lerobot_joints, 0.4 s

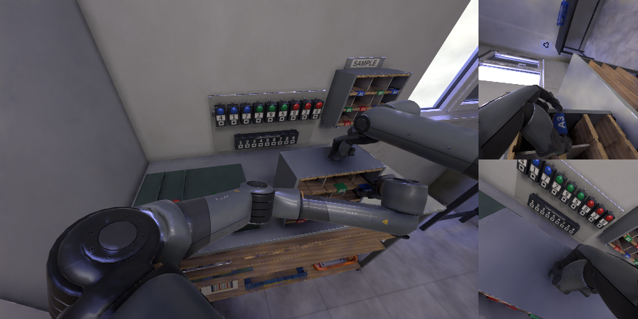R joints 101 32 -89 66 104 -56 15, 687 35 280, -14 -7 -99, 76 63 -16, 0, tips 37 65 99, 25 45 64, 6 40 65, -13 37 59. L joints 66 6 -62 65 6 -71 28, 705 -93 202, 44 46 -77, -81 57 -12, 33, tips 17 -13 123, 27 -80 125, 6 -44 75, -13 -40 67. Torso joints 725. Base. Head 37 38. Camera 112 51 643, 63 47 -61, 60 -80 0
{"right_j1.pos": 100.5, "right_j2.pos": 32.0, "right_j3.pos": -88.9, "right_j4.pos": 66.2, "right_j5.pos": 103.7, "right_j6.pos": -56.4, "right_j7.pos": 14.6, "right_grip.pos": 0, "right_thumb_x.pos": 36.7, "right_thumb_y.pos": 65.0, "right_thumb_z.pos": 99.4, "right_index_x.pos": 25.0, "right_index_y.pos": 45.1, "right_index_z.pos": 64.2, "right_middle_x.pos": 5.6, "right_middle_y.pos": 40.2, "right_middle_z.pos": 64.8, "right_ring_x.pos": -13.0, "right_ring_y.pos": 37.5, "right_ring_z.pos": 59.3, "left_j1.pos": 65.6, "left_j2.pos": 6.1, "left_j3.pos": -61.8, "left_j4.pos": 64.7, "left_j5.pos": 5.9, "left_j6.pos": -71.2, "left_j7.pos": 27.8, "left_grip.pos": 34, "left_thumb_x.pos": 16.7, "left_thumb_y.pos": -12.8, "left_thumb_z.pos": 123.1, "left_index_x.pos": 26.6, "left_index_y.pos": -80.2, "left_index_z.pos": 125.4, "left_middle_x.pos": 5.6, "left_middle_y.pos": -43.7, "left_middle_z.pos": 74.5, "left_ring_x.pos": -13.1, "left_ring_y.pos": -40.5, "left_ring_z.pos": 66.6, "t1.pos": 725.0, "forward.pos": 0.0, "left.pos": 0.0, "turn_left.pos": 0.0, "pan.pos": 36.7, "tilt.pos": 38.0}

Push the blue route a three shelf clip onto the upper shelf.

{"right_j1.pos": 99.2, "right_j2.pos": 29.4, "right_j3.pos": -90.0, "right_j4.pos": 63.1, "right_j5.pos": 103.7, "right_j6.pos": -57.8, "right_j7.pos": 13.1, "right_grip.pos": 0, "right_thumb_x.pos": 35.7, "right_thumb_y.pos": 47.3, "right_thumb_z.pos": 115.2, "right_index_x.pos": 24.9, "right_index_y.pos": 44.3, "right_index_z.pos": 65.0, "right_middle_x.pos": 5.6, "right_middle_y.pos": 39.9, "right_middle_z.pos": 64.9, "right_ring_x.pos": -13.4, "right_ring_y.pos": 37.5, "right_ring_z.pos": 59.8, "left_j1.pos": 66.7, "left_j2.pos": 1.5, "left_j3.pos": -67.2, "left_j4.pos": 59.2, "left_j5.pos": -3.6, "left_j6.pos": -74.6, "left_j7.pos": 36.5, "left_grip.pos": 34, "left_thumb_x.pos": 16.7, "left_thumb_y.pos": -12.9, "left_thumb_z.pos": 123.1, "left_index_x.pos": 26.6, "left_index_y.pos": -80.1, "left_index_z.pos": 125.4, "left_middle_x.pos": 5.6, "left_middle_y.pos": -43.8, "left_middle_z.pos": 74.7, "left_ring_x.pos": -13.3, "left_ring_y.pos": -40.5, "left_ring_z.pos": 66.2, "t1.pos": 723.7, "forward.pos": 0.0, "left.pos": 0.0, "turn_left.pos": 0.0, "pan.pos": 36.7, "tilt.pos": 38.0}
